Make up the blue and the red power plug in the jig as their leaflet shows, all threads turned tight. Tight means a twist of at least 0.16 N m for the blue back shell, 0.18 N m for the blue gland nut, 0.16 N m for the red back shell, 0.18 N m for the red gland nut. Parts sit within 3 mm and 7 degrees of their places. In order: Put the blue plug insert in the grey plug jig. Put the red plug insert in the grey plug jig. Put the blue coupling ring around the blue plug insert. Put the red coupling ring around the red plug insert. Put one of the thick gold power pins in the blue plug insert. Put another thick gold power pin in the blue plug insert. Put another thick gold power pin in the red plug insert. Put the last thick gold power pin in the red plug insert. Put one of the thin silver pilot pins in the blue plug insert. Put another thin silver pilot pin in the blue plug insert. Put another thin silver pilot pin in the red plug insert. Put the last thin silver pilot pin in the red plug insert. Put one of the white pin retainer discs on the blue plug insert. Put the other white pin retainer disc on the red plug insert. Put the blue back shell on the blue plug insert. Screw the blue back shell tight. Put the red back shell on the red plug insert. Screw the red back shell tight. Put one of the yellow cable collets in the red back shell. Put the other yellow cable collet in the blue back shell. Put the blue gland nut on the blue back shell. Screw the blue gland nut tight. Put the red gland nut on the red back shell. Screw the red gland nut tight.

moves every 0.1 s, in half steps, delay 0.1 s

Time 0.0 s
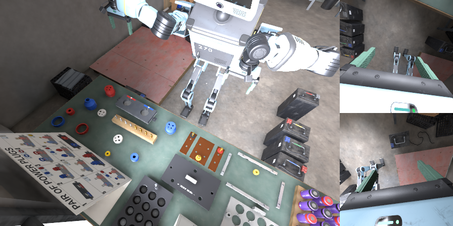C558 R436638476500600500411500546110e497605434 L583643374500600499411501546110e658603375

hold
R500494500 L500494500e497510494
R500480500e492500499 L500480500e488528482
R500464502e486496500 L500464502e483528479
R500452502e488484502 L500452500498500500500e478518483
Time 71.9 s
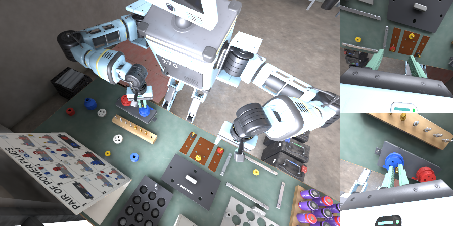C558 R472669365500600500401500489013e403608399 L561648303500600500414500551068e633609323

R516460415500500500503
R521472394
R521482390
R519494394498500500500e555494451
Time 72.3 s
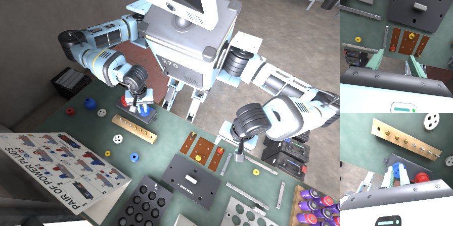C558 R476661347500600501401500489016e413605389 L561648303500600500414500551068e633609323

R517506405
R510524439
R504540474
R499536494
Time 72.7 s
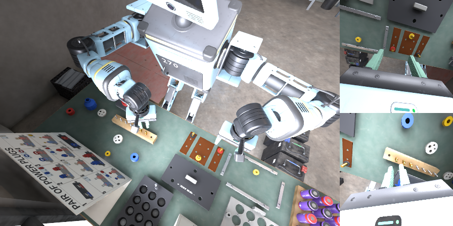C558 R479664330500600500401500489016e421608382 L561648303500600500414500551068e633609323

R500524500
hold
R500504500
hold
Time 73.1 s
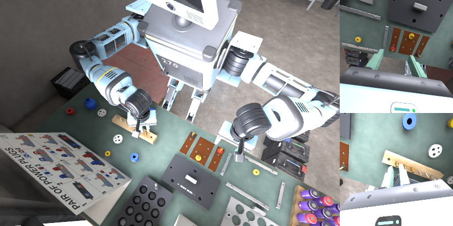C558 R479668330500600500401500489016e421609382 L561648303500600500414500551068e634609323

hold
R500500500
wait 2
R500522500
R500542500
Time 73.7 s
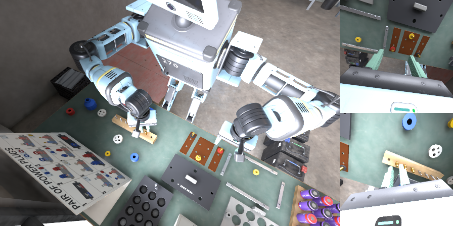C558 R479670330500600500401500489016e421610382 L561648303500600500414500551068e634609323

R500544500
R500532500
R500518500
hold
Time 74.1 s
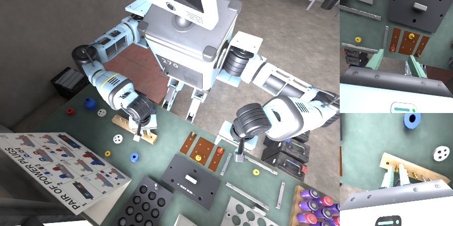C558 R479677330500600500401500489016e421615382 L561648303500600500414500551068e634609323

hold
hold
R500500500500500500484
hold
hold
